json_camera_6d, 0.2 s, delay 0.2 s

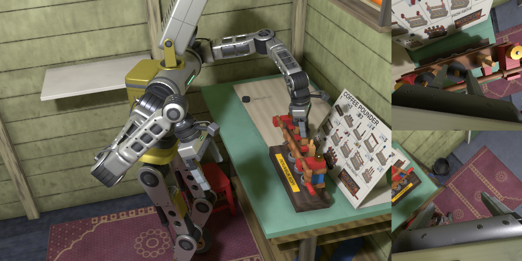R 44 111 1143, 46 80 38, -32 55 -77, 110. L 410 0 1580, 23 84 50, -38 55 -75, 42. Base. Camera 1162, -7 -82 -57
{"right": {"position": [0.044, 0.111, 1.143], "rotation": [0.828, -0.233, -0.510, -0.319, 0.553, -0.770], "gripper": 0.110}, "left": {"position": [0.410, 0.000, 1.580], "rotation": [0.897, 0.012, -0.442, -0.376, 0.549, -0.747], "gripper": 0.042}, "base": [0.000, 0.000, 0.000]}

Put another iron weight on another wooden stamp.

{"right": {"position": [0.044, 0.111, 1.143], "rotation": [0.829, -0.231, -0.510, -0.320, 0.552, -0.770], "gripper": 0.110}, "left": {"position": [0.410, 0.000, 1.580], "rotation": [0.897, 0.012, -0.442, -0.376, 0.548, -0.747], "gripper": 0.052}, "base": [0.000, 0.000, 0.000]}
